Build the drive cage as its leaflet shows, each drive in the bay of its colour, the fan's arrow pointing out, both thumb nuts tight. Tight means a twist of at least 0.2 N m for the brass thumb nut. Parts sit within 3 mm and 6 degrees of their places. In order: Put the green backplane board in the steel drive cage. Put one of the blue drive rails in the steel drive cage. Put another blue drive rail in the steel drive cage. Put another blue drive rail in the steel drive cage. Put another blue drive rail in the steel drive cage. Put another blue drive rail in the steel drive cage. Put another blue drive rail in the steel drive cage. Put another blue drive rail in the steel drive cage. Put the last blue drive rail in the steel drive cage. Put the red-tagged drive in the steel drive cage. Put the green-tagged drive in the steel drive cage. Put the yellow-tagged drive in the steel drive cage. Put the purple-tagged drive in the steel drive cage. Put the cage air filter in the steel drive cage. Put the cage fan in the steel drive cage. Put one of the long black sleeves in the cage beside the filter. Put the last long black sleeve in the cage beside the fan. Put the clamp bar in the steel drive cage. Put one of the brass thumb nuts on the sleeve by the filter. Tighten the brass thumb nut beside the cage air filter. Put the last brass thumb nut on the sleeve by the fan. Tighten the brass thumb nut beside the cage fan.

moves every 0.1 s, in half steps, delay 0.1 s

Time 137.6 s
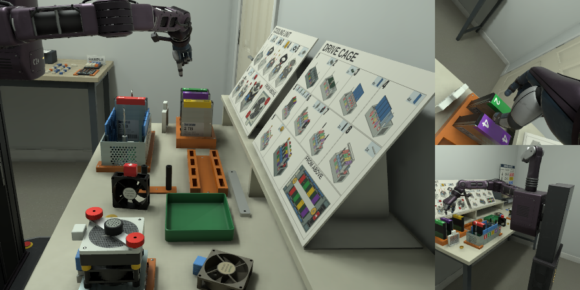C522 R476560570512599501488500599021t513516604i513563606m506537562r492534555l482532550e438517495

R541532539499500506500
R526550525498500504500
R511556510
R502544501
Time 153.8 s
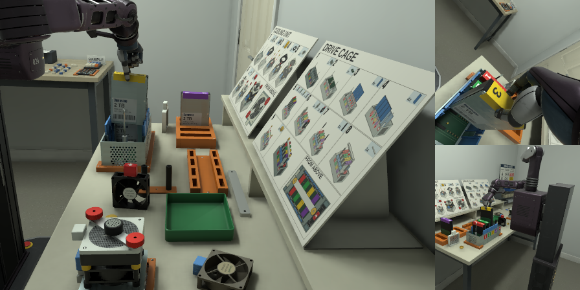C522 R441555510508600501488499599011t513523604i513554605m505538552r491536547l482535542e412513428

hold
R492508503
R488522503
R487532500
R487536500
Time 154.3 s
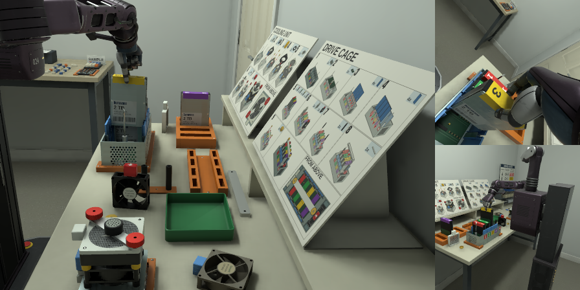C522 R439558510508600501488500599011t513523604i513554605m505538552r491536547l482535542e412515427

R491550500e496514494
R495564502
R496566503
R499558502
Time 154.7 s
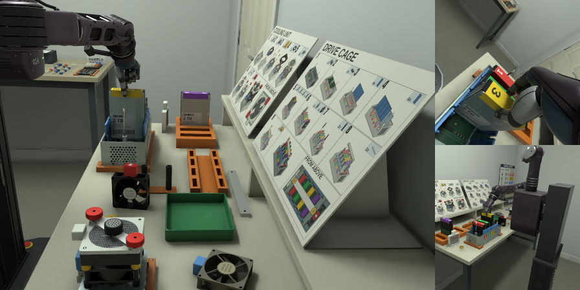C522 R438572509508600501488500599011t513523604i513554605m505538552r491536547l482535542e413520427

R499542502
R497530501t502528489i505473488
Rt500510497i501490497
R497500501t500499500i500501500
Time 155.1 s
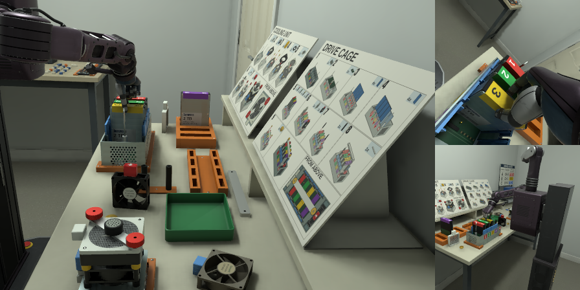C522 R438578509508600502488499599011t513522604i513555605m505538552r491536547l482535542e413523427

Rt500497500i500503500
Rt501495500i501504500
Rt500495500i500505500m500499504r500500503l500499503
Rt500497500i500504500m500498506r500499503
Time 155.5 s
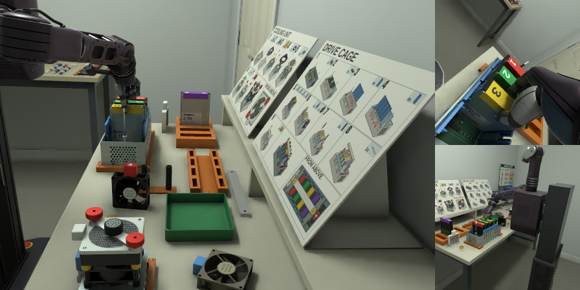C522 R438578509508600501488500599017t513518604i513559605m505538553r491536547l482535543e413523427

Ri500502500m500499507r500498506l500498505
R498496504t500501500m500500505r500500504l500499502
R498476504m500500504r500500503
R501452507r500500502l501500501
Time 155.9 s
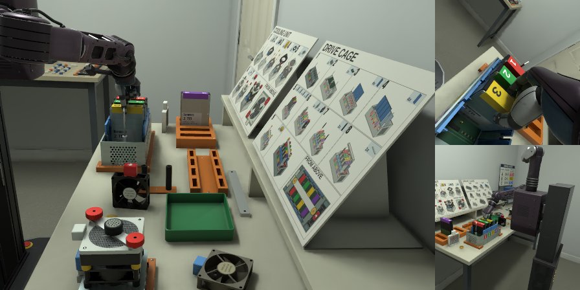C522 R438578509508600501488500599019t513517604i513560605m505536560r491534553l481533547e413522427

R513436519
R529434538t500499500i500501500r500500502e529466531
R548452558l500500501e548470553
R561476573r500500501l500500501e558478569
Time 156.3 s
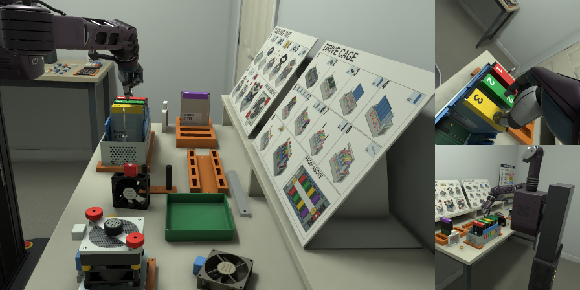C522 R444565516508600501488500599020t513517604i513562605m505536562r491534555l482533548e418516433

R569494583500502500500l500500501
R573498589l501500501
R576500593
R577500591
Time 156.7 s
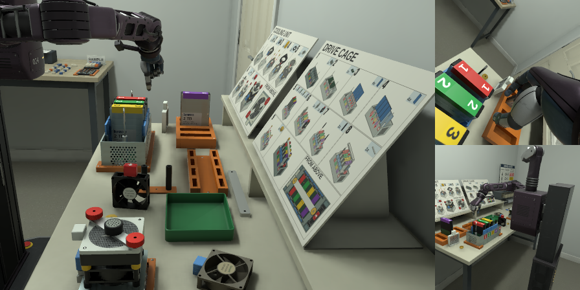C522 R457564531507600501488500599020t513516604i513562605m505536562r491534555l482533549e431516451

R577500591l500500501
R577500591e534506613
R573500589
R570500586499502497500
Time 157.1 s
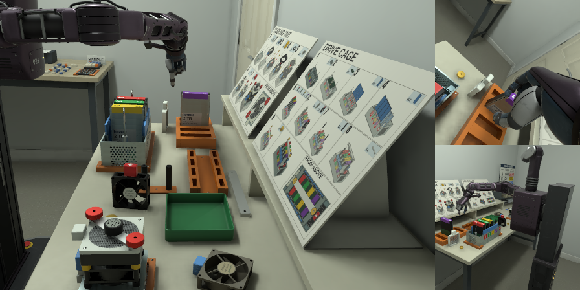C522 R474564551507600501488500599020t513516604i513562605m505536562r491534555l482533550e438518474

R560508574
R548518558
R531530537
R516542518
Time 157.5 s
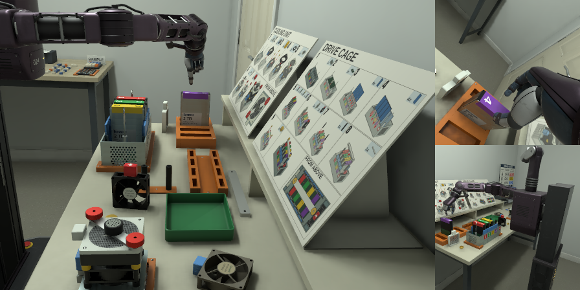C522 R484566562507600501489500599020t513516604i513562605m505536562r491534555l482533550e439523494

R506532507
hold
R499502502500500500500
R497500501
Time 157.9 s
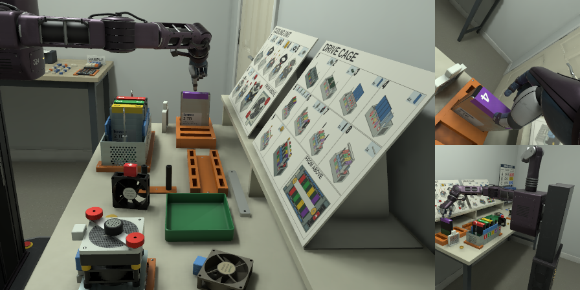C522 R485572564507600501489500599020t513516604i513562605m505536562r491534555l482533550e438525496

hold
R497508501
R496524500
R494536499t500504500i500495500
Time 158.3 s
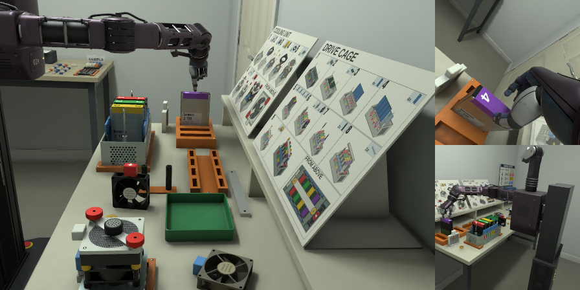C522 R485573564507600501489500599020t513516604i513562605m505536562r491534555l482533550e438527496

R496532500
R497522501i500495500
Rt500503500i500495500
Rt500503500i500495500
